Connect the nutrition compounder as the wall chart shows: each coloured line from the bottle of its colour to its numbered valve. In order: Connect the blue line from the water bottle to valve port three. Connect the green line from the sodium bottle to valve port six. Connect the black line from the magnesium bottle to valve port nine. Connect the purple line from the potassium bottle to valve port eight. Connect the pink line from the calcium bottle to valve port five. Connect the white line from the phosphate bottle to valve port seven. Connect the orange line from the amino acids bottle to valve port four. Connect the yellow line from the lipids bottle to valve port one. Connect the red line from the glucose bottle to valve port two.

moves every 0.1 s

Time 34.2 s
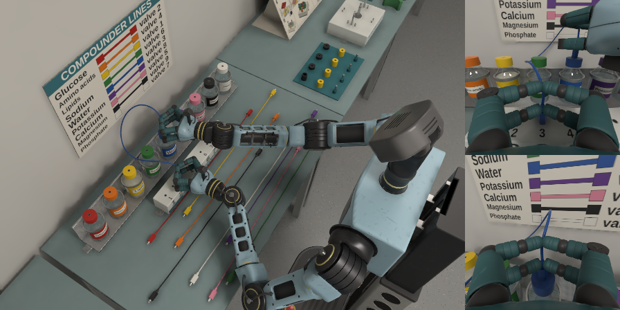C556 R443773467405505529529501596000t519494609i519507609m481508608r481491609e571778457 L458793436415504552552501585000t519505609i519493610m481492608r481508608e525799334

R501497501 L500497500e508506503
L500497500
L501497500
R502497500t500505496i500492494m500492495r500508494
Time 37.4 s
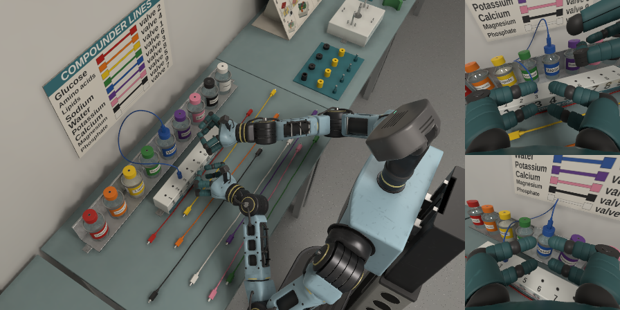C556 R477774455405527514511486598013t519485609i519515609m481515609r481485609e594787479 L479788428428525565569518570013t519515609i519485609m481486609r481515609e527799321

R534518491506487482500 L519510494481514495500
R536518492506487482500 L519510491481514495500
R537518494507488482500 L519511488482514495500
R539519495507488482500 L519512486481514495500
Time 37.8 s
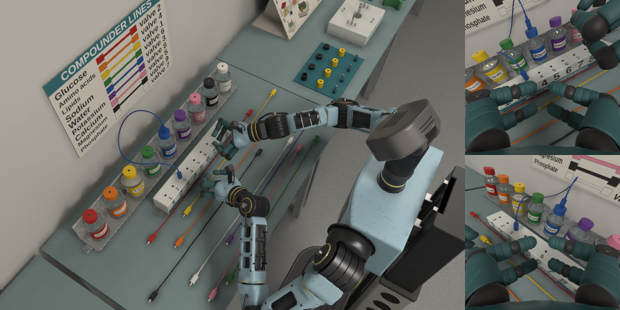C556 R489781452411545503492478597013t519485609i519515609m481515609r481485609e600784486 L486792426441544568581528552013t519515609i519485609m481485609r481515609e522792316

R540519497507488482500e518485520 L518512484481514495500
R541518499506487482500 L518511481481514495500
R542517501506487482500 L517511479481514495500
R544517503506488482500 L516511477481514495500e488477487
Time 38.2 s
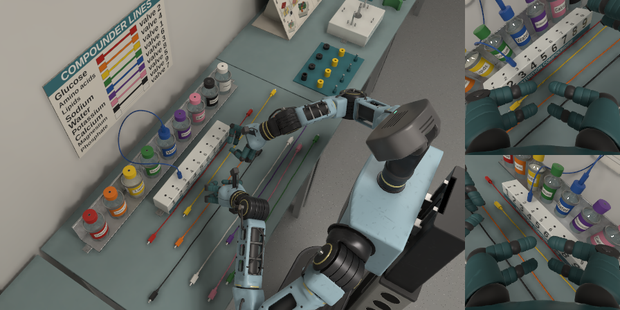C556 R501787451420560496476474593013t519485609i519515609m481515609r481485609e607779493 L492796420453559565588532534013t519515609i519485609m481485609r481515609e518785311

R545517505507488481500 L514510476481513495500
R546516507507488481500 L513510474481513495500
R547515508507488481500 L511510473481514495500
R549514510506488482500 L510509471481514494500
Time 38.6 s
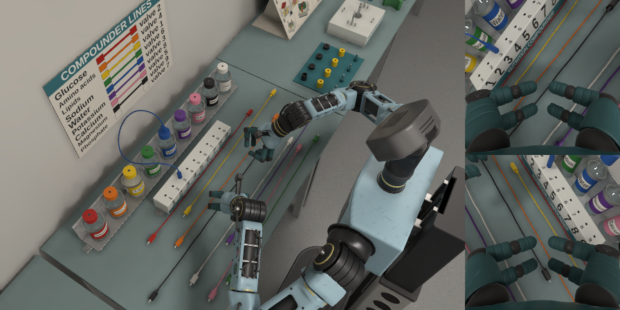C556 R517793453435576492457473586013t519485609i519515609m481515609r481485609e615774498 L497800412466575557594533512013t519515609i519485609m481485609r481515609e515778306

R550513511506488482500 L509508469481513494500
R551512514506488482500 L508507466481513495500
R551512516507488481500 L507506463481513495500
R551511518507488481500 L506505461481514495500
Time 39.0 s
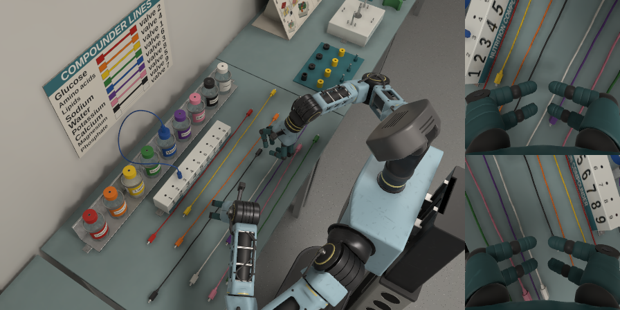C556 R535798457453588490440477577013t519485609i519515609m481515609r481485609e625769501 L500804401480588543596527490013t519515609i519485609m481485609r481515609e514772302

R551510519507488482500 L506504459481513495500
R550510522506488482500 L505504457481513495500
R548510525506488482500 L505503455481513495500
R546510527507488482500 L504504454481513495500
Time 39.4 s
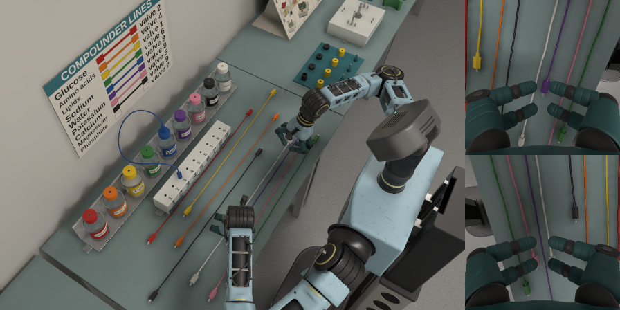C556 R555803465476597493424486564013t519485609i519515609m481515609r481485609e635763503 L503806384491597523593516467013t519515609i519485609m481485609r481515609e514766296

R544510529507488482500 L504504453482513495500
R541512527506490484500 L505506456484511496500
R537513523505492486500 L507508460486509496500
R530514514503494490500 L509510469490506497500
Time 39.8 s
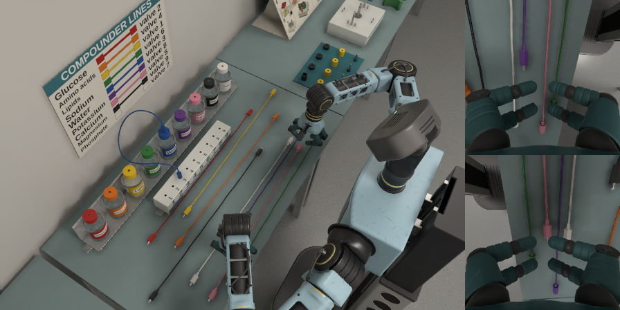C556 R568806474493600498416496554013t519485609i519515609m481515609r481485609e643758503 L504807370498600507588505453013t519515609i519485609m481485609r481515609e517759290

R522515506 L510513479
R513512501501499498500 L508511488
R506507500
hold
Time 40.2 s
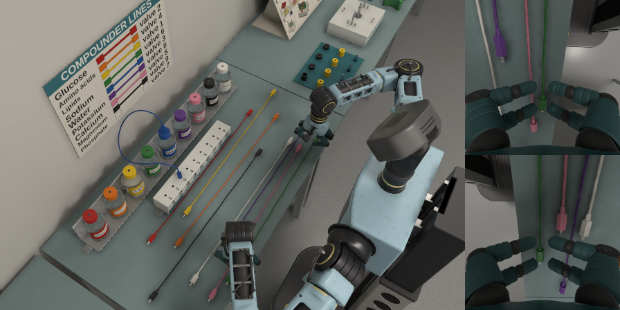C556 R575811476500600500414500551013t519485609i519515609m481515609r481485609e647756502 L508811363500600501586500450013t519515609i519485609m481485609r481515609e519756287

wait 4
R501500499
R500500499
hold
hold
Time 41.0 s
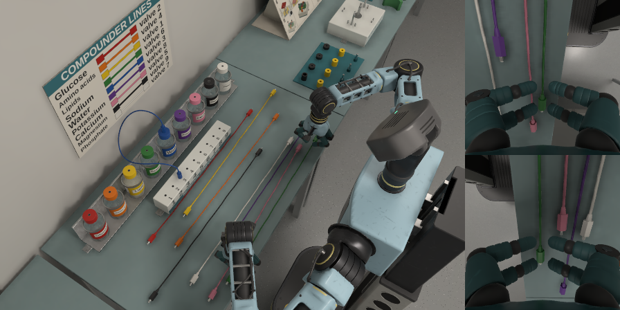C556 R575812476500600500414500551013t519485609i519515609m481515609r481485609e647756502 L508812363500600500586500450013t519515609i519485609m481485609r481515609e519756287

hold
R502509496 L500509498500502500500
R502518494500501499500 L500518496499503501500
R502523494 L500523496
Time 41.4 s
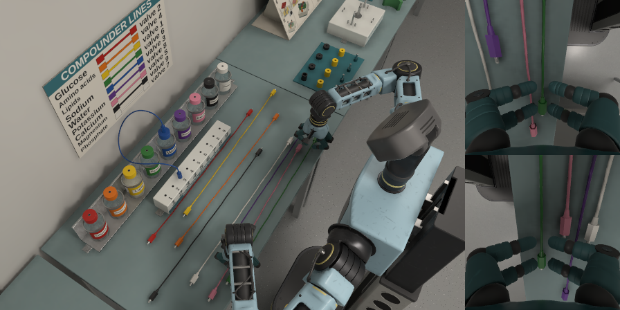C556 R575816475501600500414501551013t519485609i519515609m481515609r481485609e647757502 L507815362500600500585500448013t519515609i519485609m481485609r481515609e520756287

R501521497 L500521497
R501516499 L500517499
R501511499 L501512499
R503506498 L503506499
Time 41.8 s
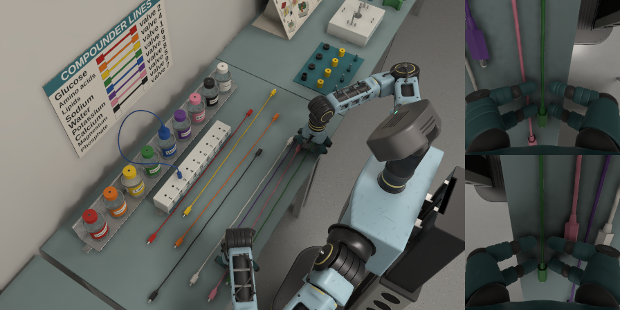C556 R575820474500600500414500551012t519485609i519514607m481515609r481485609e646760502 L507821362499600500585500447013t519515609i519486609m481486609r481515609e520758287

R505504497i500501502 L505503497
hold
R502503499i500502504 L503502498
Ri500503504m500499500
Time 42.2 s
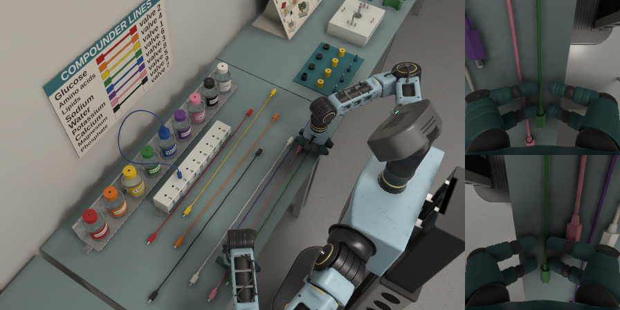C556 R576821474500600500414500551011t519485609i519513606m481515609r481485609e647759502 L508821362499600500585501447012t519514608i519486608m481486609r481514608e520757287

R501503499500500499500i500503505 Li500499501m500499501r500501501
Ri500504505 Lt500501501
Ri500504505 Lt500501502
R501503500i500505505 Li500499502
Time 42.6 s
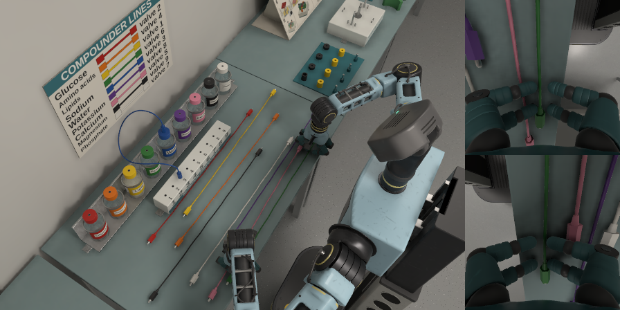C556 R576821474499600500414499551012t519485609i519513607m481514609r481485609e647759502 L508821362499600500585501447012t519514608i519485608m481485609r481514608e520757287

Rt500505500i500498503m500495500r500505500 Lt500496501i500504501m500504501r500496501
Ri500497502 Lt500496501
Rt500505500i500496501m500495500r500505500 Lt500495500i500505500m500505500r500495500
Rt500505500i500496501m500495500r500505500 Lt500495500i500505500m500505500r500495500
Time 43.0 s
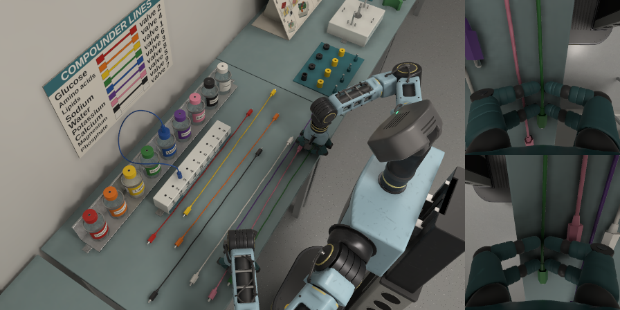C556 R576821474499600500414499551002t519491609i519509608m481510609r481490609e647759502 L508821361499600500585501447003t519509608i519490608m481489609r481510609e520757287

Rt500505500i500496501m500501500r500500501 Lt500496500i500504500m500505500r500498500
Rt500505500i500496501m500501500 Lt500496501i500504501m500499501r500501501
Rt500505500i500496501r500499500 Lt500495500i500505500
Rt500501500i500500501r500501500 Lt500495500i500505500r500501500
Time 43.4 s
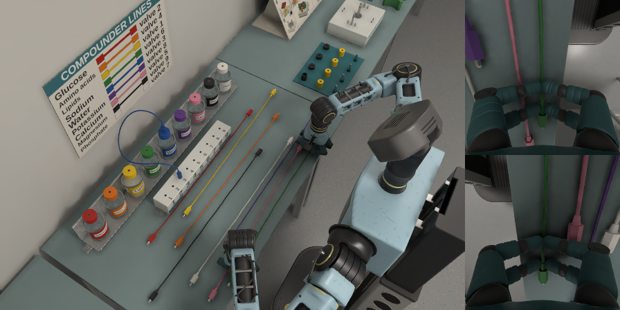C556 R576821474500600500414500551000t519494609i519508609m481511609r481490609e647759502 L508821361499600500585501447000t519506610i519492609m481489609r481511609e520757287

Rt500501498i500497498m500497498r500503498 Lt500499498i500502498m500504498r500497498
Rt500502498i500496497m500495497r500505497 Lt500498498i500505497m500507497r500494497
R500501500t500503498 L500502500
R500498500 L501498500
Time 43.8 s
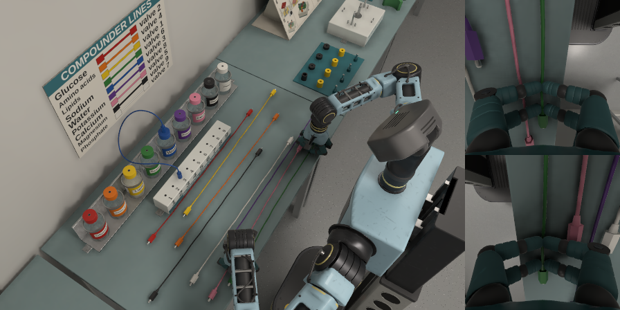C556 R576821474500600500414500551000t519494609i519507608m481509608r481491608e647759502 L508821362499600500585500447000t519506609i519492609m481491609r481509609e520757287

R500495499m500496498 L501495500
R500490499 L501490500t500497498
R500486498t500502499i500497499m500497499r500503499 L501486500500500500500t500498498i500503498m500503498r500497498
R500483498m500498499r500502499 L502483501
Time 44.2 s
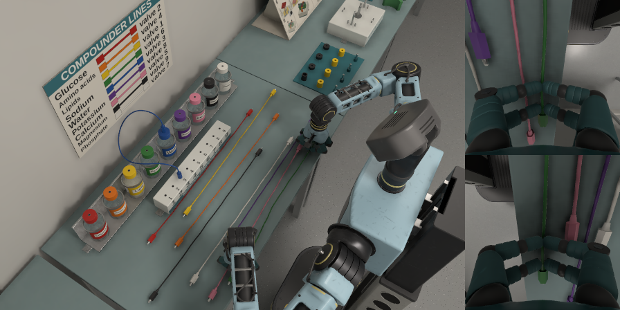C556 R576818474500600500414500551000t519494609i519507609m481509609r481491609e647759502 L508818362499600500585500447000t519506609i519492609m481491609r481509609e520756287

R500484498 L502484501t500498499
R501489499 L501489501
L501495500
hold
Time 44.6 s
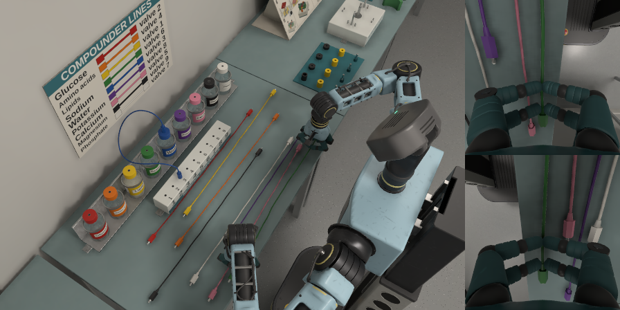C556 R576814473500600500414500551000t519494609i519507609m481510609r481491609e647758502 L509814362499600500585500447000t519506609i519492609m481491609r481510609e520755287

hold
hold
hold
hold
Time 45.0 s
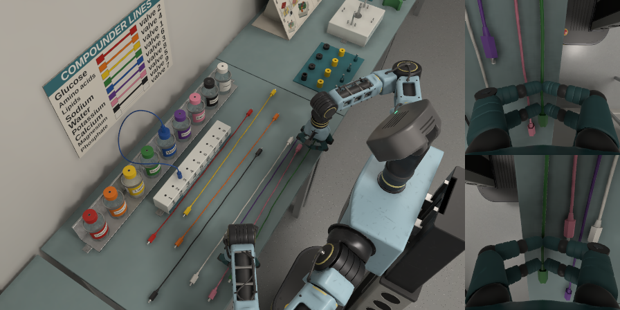C556 R576814473501600500414500551000t519494609i519507609m481510609r481491609e647758502 L509814362500600500585500447000t519506609i519492609m481491609r481510609e520755287

hold
hold
R497493501i500497498m500497498r500503498 L498493501t500497498
R492486503500501502500t500503498i500496497m500496498r500504498e495496502 L494486504502499500500i500505497m500505497r500495497
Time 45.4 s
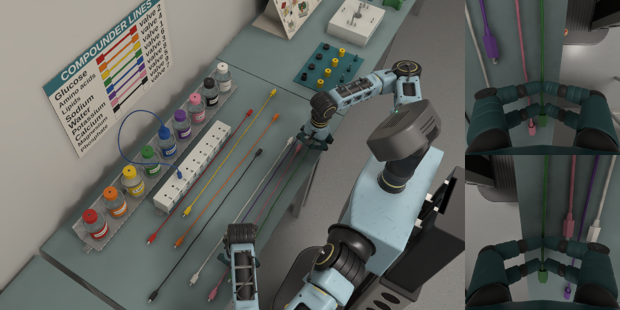C556 R575813474500600500414500551000t519494609i519507609m481510609r481491609e646758502 L508813362500600500585500447000t519506609i519492609m481491609r481510609e520755287

R485479506499503505500m500496497r500504497 L486479508505496501500
R478476508498506509500 L480475512509493502500
R473473508497510513500 L476472514513491503500
R471471507496512516500r500504497 L473470516516489504500
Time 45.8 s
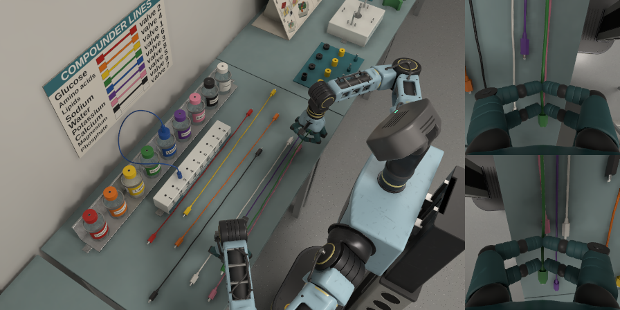C556 R568806476492600498418494557000t519494609i519507609m481509609r481491609e645756503 L502806366498600508588506454000t519506609i519492609m481491609r481509609e520753287

R471471505496513518500t500503497i500495496m500495497r500505497 L474471516517487505500t500496497i500506496m500506496r500494496
R471472504496513519500t500504497i500494496 L475472516518486505500i500507495m500507495r500493495
R471474503495514520500m500494496r500507496 L477473517519486505500t500495496i500508494m500508494r500492495
R470475502495514520500t500505496i500493495m500493495r500507495 L478473517519487505500m500509494r500492494
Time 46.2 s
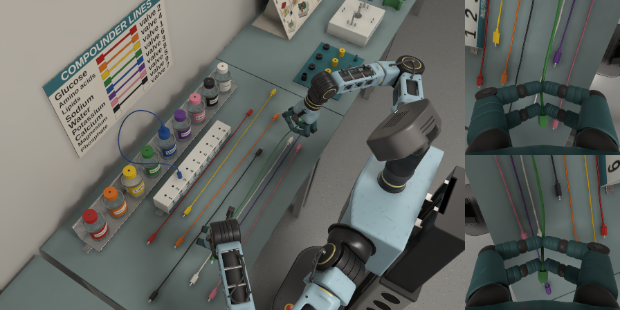C556 R557796477470595496431481570000t519494609i519507609m481509609r481491609e646753503 L493796373489595528594519471000t519506609i519492609m481491609r481509609e522747284

R470476501495514519500t500506496i500492494m500492494r500508494 L479474518519487505500t500494495i500509493m500509493r500491493
R469476500496514519500t500506495i500491493m500491493r500509493 L480474519519487505500m500510493
R468476500496514519500m500491494 L481475520519486505500
R468476499496513520500r500509494 L482475521519486505500i500509493r500491493
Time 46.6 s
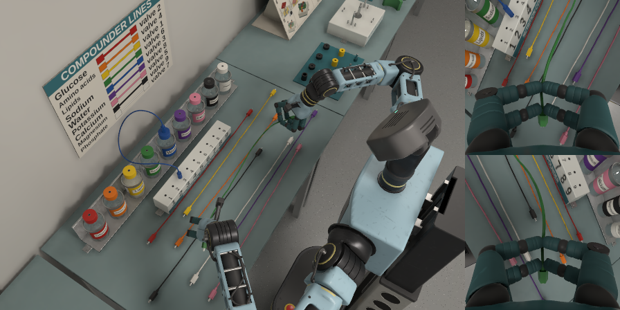C556 R546787478449586498449472582000t519494609i519507608m481509608r481492608e645754503 L485786380478586545596528492000t519506609i519493609m481492609r481509609e523744283

R467476497496513520500 L483475522519486505500
R467476496496514520500 L484474522519487505500
R466476494495514520500 L484474523519487505500
R466476494495514520500 L483474524518487505500
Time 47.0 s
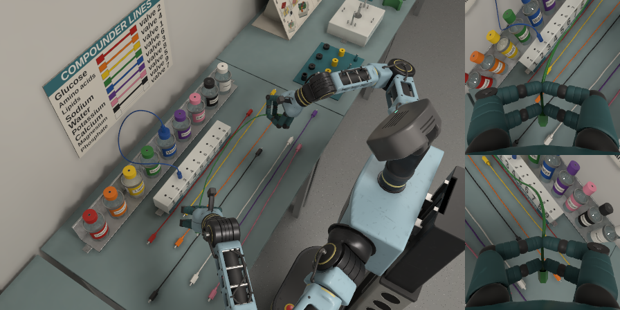C556 R532777477429570504473467591000t519494608i519507608m481509608r481492609e640758504 L478776389464572560593533517000t519506608i519493609m481492609r481509609e523745283

R466476493496514519500 L482473526518486505500
R466476492496514519500 L482473528519486505500
R465476491496514520500e466519497 L481473529519486505500
R465476490496514520500 L481473530519486506500e482530525
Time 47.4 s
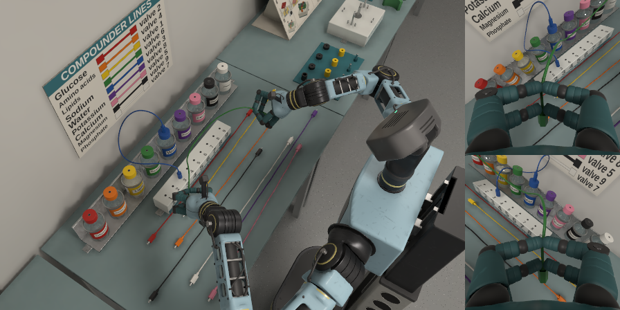C556 R519769475417554514496469595000t519494608i519507608m481509608r481492609e629764503 L470767398450556566587531539000t519506608i519493609m481492609r481509609e517754289

R466477489496514520500 L482473530519486506500
R466478489496514520500 L483473531519486506500
R467479488496514520500 L484474532519486505500
R467480487496514520500 L484475532519486505500
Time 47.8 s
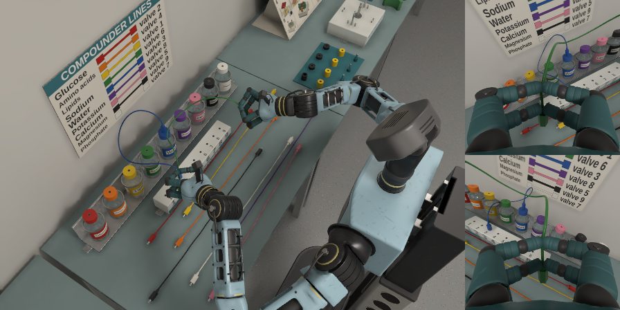C556 R508762472411538525516475596000t519495608i519507608m481509608r481492609e615771499 L464758408438540567578526557000t519505608i519493609m481492609r481509609e511765301

R467482486496514520500 L485477533519486506500
R468485485496514520500 L485478533519486506500
R469487483496514520500e460517471 L485480534519486506500
R469491482496514520500 L485483536519486505500
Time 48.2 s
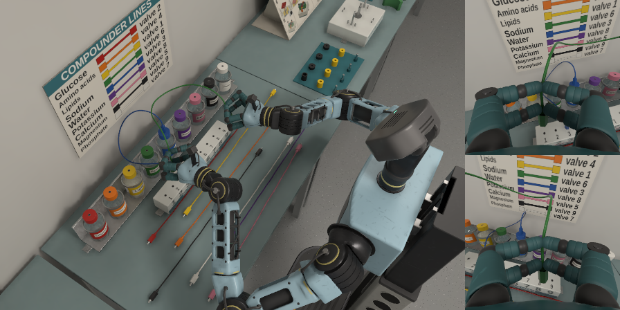C556 R496756467410519538536486592000t519495608i519507608m481509608r481492609e600778490 L458750419425521563566516573000t519505608i519493609m481492609r481509609e507774318

R469496480496514519500 L483486539519486505500e500520558
R468505479496513518500 L481492542517487505500e503516559
R469521481498509513500e478523458 L475506543512491504500e504511551
R470537485499504508500e490531457 L470519542506495503500e505507543
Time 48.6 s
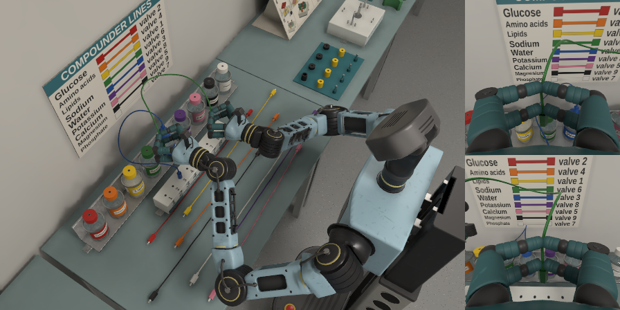C556 R483758461415502552552500585000t519495608i519507608m481508608r481492609e588783477 L448748435415506553553502585000t519505608i519493609m481492609r481509608e507780338

R475548492e501533461 L466529537e505503534
R479551498e507531463 L467532531e504501528
R484549502e510527466 L471531525e504500523
R488544503e509523469 L476528519e504500520
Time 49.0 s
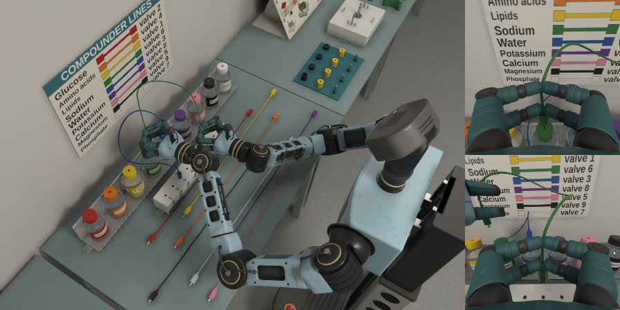C556 R475775461415501552552502585000t519495608i519507608m481508608r481492609e589794464 L436758446415504552552502585000t519505608i519493609m481492609r481509608e509781348

R492536503e507515478 L483523514e504500516
R495528502e505510483 L488518509e503500512
R498517501t500505497i500493495m500493495r500507494e502506490 L494511505e502500507
Rt500503498i500495497m500496497r500505497 L498505502t500495497i500508495m500508494r500492495e501500504
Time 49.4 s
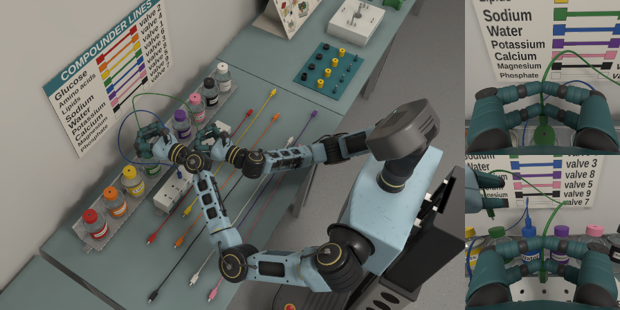C556 R473784461415501552552501585000t519495608i519507608m481509608r481492609e591799457 L431764449415504552552502585000t519505608i519493609m481492609r481509608e510781352

R501502500t500502499i500496498m500497498r500504497 Lt500497498i500505497m500505496r500495497e500499502
Lt500497499i500504498m500504497r500496498
Li500504497
hold
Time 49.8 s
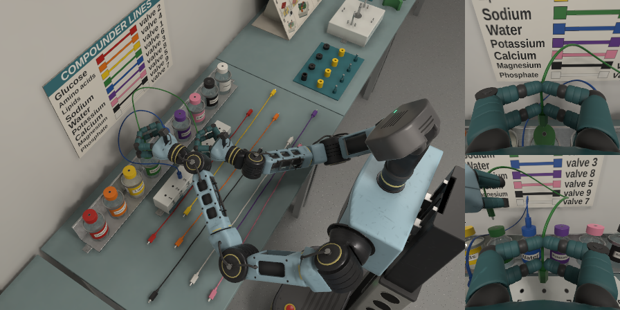C556 R473784461415501552552501585000t519494609i519507609m481509609r481491609e591799457 L431765449415504552552502585000t519505609i519492609m481491609r481509609e510781353

hold
hold
hold
hold
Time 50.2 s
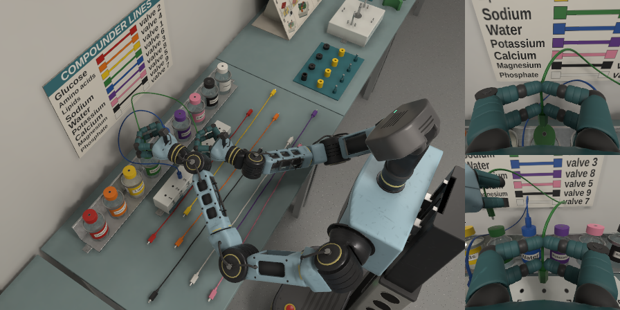C556 R473784461415501552552501585000t519494609i519507609m481509609r481491609e591799457 L431765449415504552552502585000t519505609i519492609m481491609r481509609e510781353

hold
hold
hold
R501500500 L502500500
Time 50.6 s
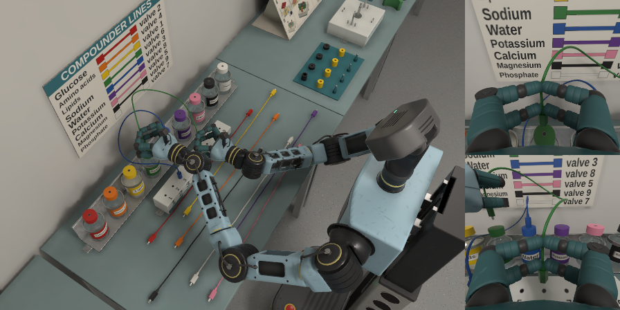C556 R473784461415501552552501585000t519494609i519507609m481509609r481491609e591799457 L431765449415504552552502585000t519505609i519492609m481491609r481509609e510781353

R502503500 L502505501
R503507500499501501500e502505493 L503509502499500500500
R503509501e504506490 L502511502
R502510500e504506489 L502510501499500500500
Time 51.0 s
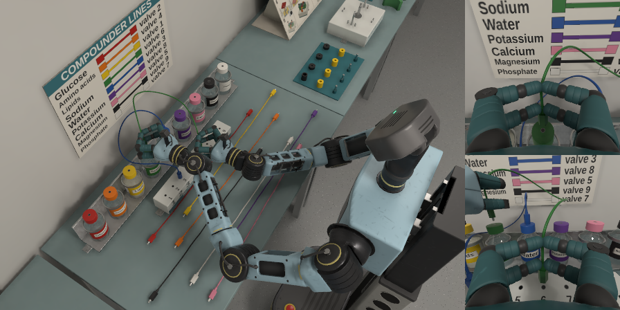C556 R473786462415501553553502585000t519494609i519507609m481509609r481491609e592800455 L432767449415505552552503585000t519505609i519492609m481491609r481509609e510782353

R501509500500500500500e502503492 L501509500
R502509499 L501509500
R501508500 L501508500
R501508501 L501508500
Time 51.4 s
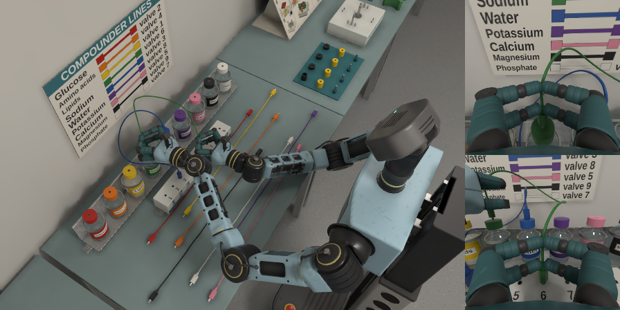C556 R473790462415501552552502585000t519494609i519507609m481509609r481491609e593801453 L432770450415505552552503585000t519505609i519492609m481491609r481509609e511783353

R501509501 L501509500i500505496m500506496
R500510501t500503498i500495497m500495497 L500511500t500496497i500506495r500494496
R499512501t500504497i500494496m500494496r500506496 L499513501i500507495m500508495r500493496e506507504
R498512501i500493495m500493495r500507495 L498514501t500495496i500508494m500509494r500492494e508509505
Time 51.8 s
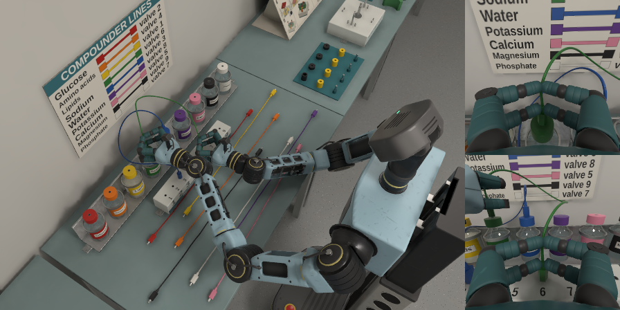C556 R474791461415500552552502585000t519494609i519507609m481509609r481491609e593801453 L432772449415504552552503585000t519505609i519492609m481491609r481509609e512784354

R498511501t500505496i500492494m500492494r500508494 Li500509493m500509493r500491494
Rt500506496i500492494m500491494r500509494 Lt500494495i500510492m500510492r500491493
Ri500491493r500509493
Lm500510493
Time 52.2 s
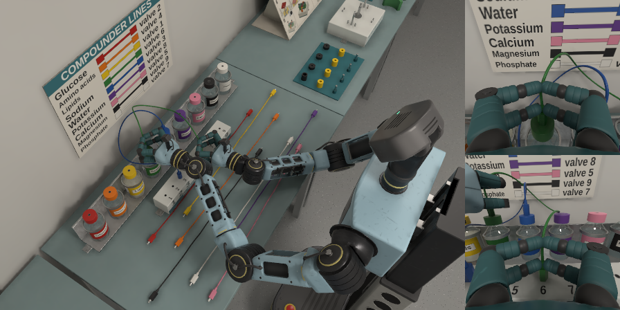C556 R474792461415500552552502585000t519495609i519507609m481509608r481492609e593801453 L432773449415505552552503585000t519505609i519493609m481491609r481508609e513785355

hold
hold
R499504501 L499506501
R500500501 L499502501
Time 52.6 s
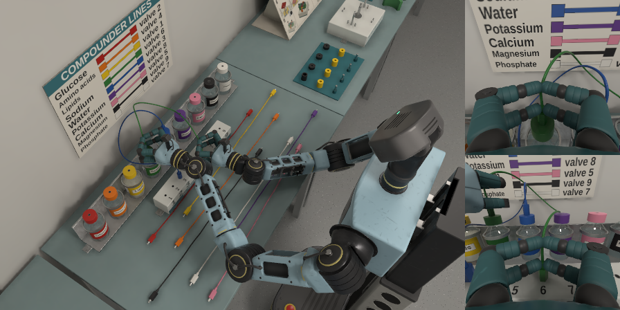C556 R474792461415501552552502585000t519495609i519507609m481508608r481492609e593801453 L432773449415505552552503585000t519505609i519493609m481491609r481508609e513785355

R500498501 L499499500
R500497501 L500497500
hold
L501497500
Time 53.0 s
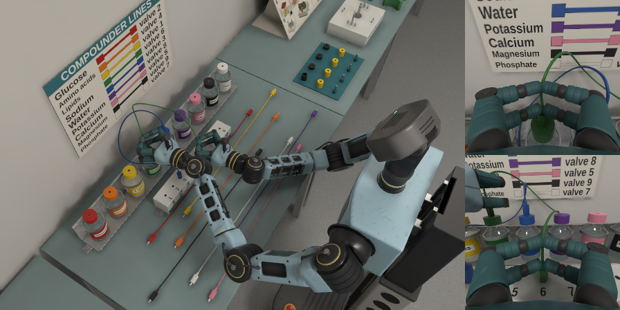C556 R473792462415501552553502585000t519495609i519507609m481508608r481492608e593802453 L432772450415505552552503585000t519505609i519493609m481492609r481508608e513785354

hold
hold
R502498500t500505496r500508494 L502498499t500495496i500509493m500509493
R503498499t500501498i500496496m500496497r500504497 Lt500499498i500504496m500505496r500496497
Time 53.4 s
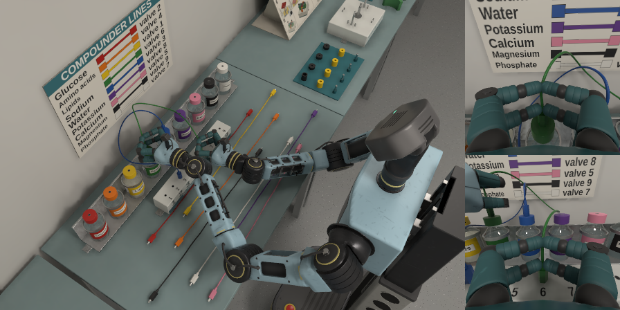C556 R473792462415501553553502585000t519495609i519507609m481508608r481492608e594802453 L432772450415505552552503585000t519505609i519493609m481492609r481508608e513785354

R504498498t500494499i500504499m500503499r500497499 L504498498t500506500i500497499m500498499r500502500
R506498497t500491501i500508501m500506501r500494501 L506498497t500509500i500493500m500494500r500506500
R511497494t500492501i500508501m500506501r500494501 L512496494t500509501i500492501m500494500r500506501
R515496491r500495501 L517496490i500494501
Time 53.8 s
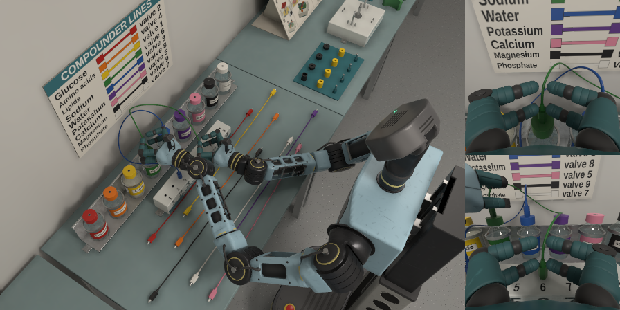C556 R475791461415501552552502585009t519487609i519512609m481513608r481487609e595802453 L433772449415505552552503585009t519513609i519488609m481487609r481513609e513786353

R519493489 L523495485t500502500i500498500
R521490488r500499500e511506501 L529493480r500501500e503510476
R522485489e510505502 L536490473e504511469
R520483489500500499500e508503502 L542490468499501500500e505510465
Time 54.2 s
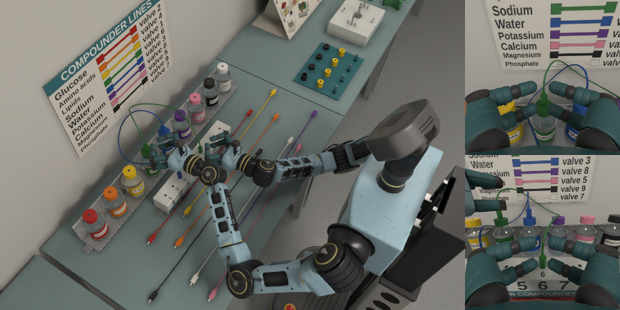C556 R482788457415501552552502585013t519485609i519514609m481515609r481485609e599805453 L443769442415505552552503585014t519515609i519485609m481485609r481515609e515790345

R513487487502496494500 L546495468494504498500e503506460
R506494484503491488500 L546503472488509497500e499498458
R501500482504488484500 L541510478484512496500e495491460
R499504483504487482500 L534514483482513496500
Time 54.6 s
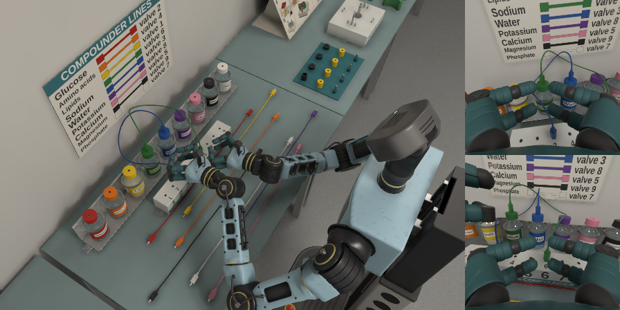C556 R485786451411512544543492590013t519485609i519515609m481515609r481485609e600805455 L459770431421515559561512578013t519515609i519485609m481485609r481515609e515790330

R499506485504486482500 L525515486481514495500
R500508486504485481500 L519516488481514495500
R501509488504485481500 L512517488481514495500
R503510489504486481500 L507518488481514495500
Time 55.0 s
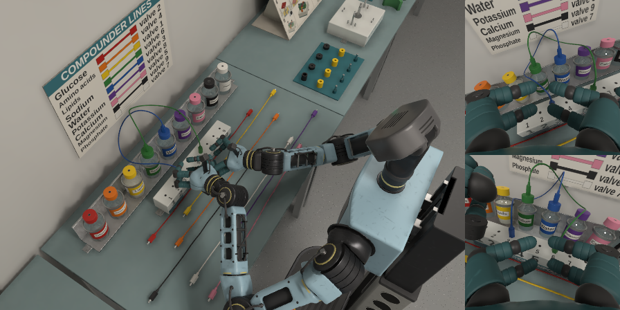C556 R484789446409528531527481594013t519485609i519515609m481515609r481485609e598802459 L465775427431531565572524565013t519515609i519485609m481485609r481515609e512784320

R504510490504486481500 L503518488481515495500
R506511492505486481500 L499518487482515495500
R508512494504486481500e492487517 L497518485482514495500
R510511495504486481500 L495518482482514495500
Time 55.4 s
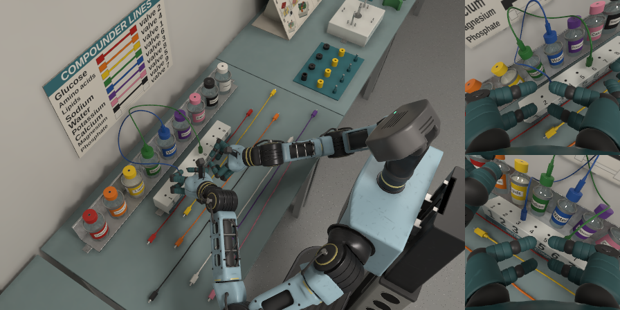C556 R486794442415549517503471596013t519485609i519515609m481515609r481485609e596799464 L465784422446551567584532543013t519515609i519485609m481485609r481515609e510776314

R512511497504486481500 L495517479481514495500
R514511498504486481500 L496517476481514495500
R515510500504486481500 L498517473482514495500
R517510502504486481500 L499516469482514495500
